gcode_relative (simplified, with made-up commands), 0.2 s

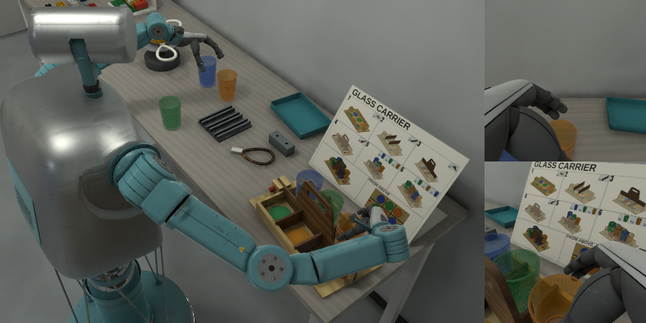R 530 -453 110, -14 59 -79, 98 22 -1, 90, tips 16 -6 124, 21 99 125, 4 99 125. L 600 299 201, 22 -60 -77, -94 -34 0, 91, tips 15 6 124, 21 -99 126, 4 -100 125. Base. Camera -168 -882 1086, 44 57 -70, 80 -60 1

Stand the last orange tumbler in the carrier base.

T1 G91 G1 X0.0 Y0.0 Z1.0
T2 G91 G1 X0.0 Y0.0 Z0.0 A0.0 B0.0 C0.0 S90.4
